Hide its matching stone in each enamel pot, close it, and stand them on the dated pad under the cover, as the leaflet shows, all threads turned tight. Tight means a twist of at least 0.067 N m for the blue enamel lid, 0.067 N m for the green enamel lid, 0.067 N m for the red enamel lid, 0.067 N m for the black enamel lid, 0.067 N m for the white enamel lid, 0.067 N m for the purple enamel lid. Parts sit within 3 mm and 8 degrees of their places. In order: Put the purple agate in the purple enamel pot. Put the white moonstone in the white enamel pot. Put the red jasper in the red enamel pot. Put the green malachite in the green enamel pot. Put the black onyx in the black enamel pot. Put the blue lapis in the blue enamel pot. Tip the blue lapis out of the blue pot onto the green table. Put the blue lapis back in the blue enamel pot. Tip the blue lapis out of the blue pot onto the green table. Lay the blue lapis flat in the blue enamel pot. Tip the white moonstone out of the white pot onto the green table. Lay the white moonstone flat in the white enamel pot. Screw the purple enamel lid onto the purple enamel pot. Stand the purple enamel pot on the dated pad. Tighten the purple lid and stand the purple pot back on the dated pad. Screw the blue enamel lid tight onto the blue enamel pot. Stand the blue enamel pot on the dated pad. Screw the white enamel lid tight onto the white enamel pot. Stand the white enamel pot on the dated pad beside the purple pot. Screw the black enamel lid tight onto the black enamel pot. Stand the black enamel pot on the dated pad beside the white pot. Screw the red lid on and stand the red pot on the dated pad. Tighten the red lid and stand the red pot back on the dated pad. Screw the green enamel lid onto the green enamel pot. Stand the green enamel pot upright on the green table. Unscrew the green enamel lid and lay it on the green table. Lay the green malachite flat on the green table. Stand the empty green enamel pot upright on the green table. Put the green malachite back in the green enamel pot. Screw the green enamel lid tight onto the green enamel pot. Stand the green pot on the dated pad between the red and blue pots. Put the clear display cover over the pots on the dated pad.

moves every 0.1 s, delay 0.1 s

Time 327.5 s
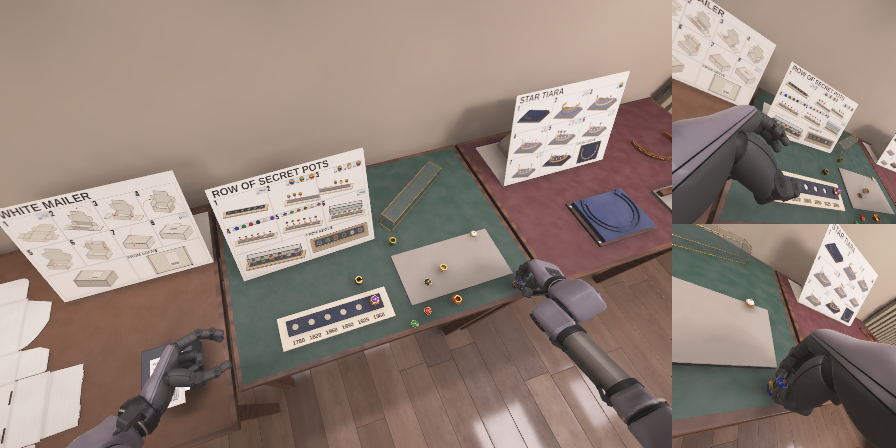C560 R635707326499600501529500596011t515535624i522562625m505560625r488542558l472540553e627626228 L447657274584543535547477415048t515484624i523422626m505422625r489460566l473462559e434640156 E483560

R500500500500514500500t503521492i499488496
R500496500500509500500t503520493i499489496m500491496r500500499
R500491500t503518493m500492496
R500488500t503517494i499490497m500493497l500501500
R500488500
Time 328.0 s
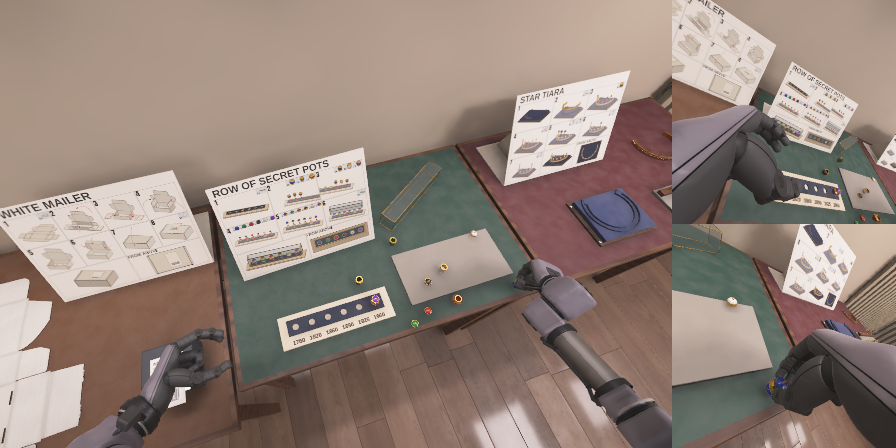C560 R635705327499600501546500589011t515535624i522562625m505560625r488543556l472540551e625627228 L447657274584543535547477415048t515484624i523422626m505422625r489460566l473462559e435640156 E483560

R498488500500498500500t502516494i499491497
R496488500500495500500t502516495
R494489501500494500500t502515495m500494497
R493490501500493500500
R491492501500492500500
